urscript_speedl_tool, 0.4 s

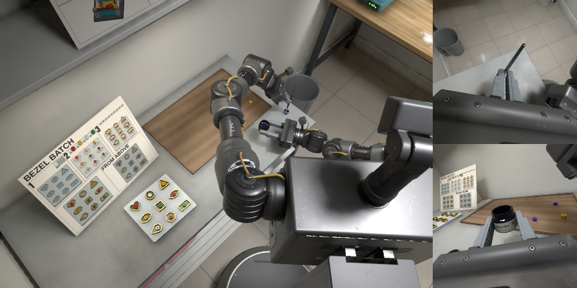R 241 1179 796, -96 0 30, 30 0 96, 42. L 346 1168 929, 64 77 9, 14 0 -99, 5. Base. Camera 1267, 4 86 52, 100 -4 0

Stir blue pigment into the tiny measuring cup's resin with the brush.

speedl(in_tool([0.000, 0.000, 0.000, 0.00, 0.00, 0.00]), a=5) # right
rq_move(179) # right
speedl(in_tool([0.001, -0.019, 0.001, 0.00, 0.00, 0.00]), a=5) # left
rq_move(255) # left
set_base([0.000, 0.000, 0.000])
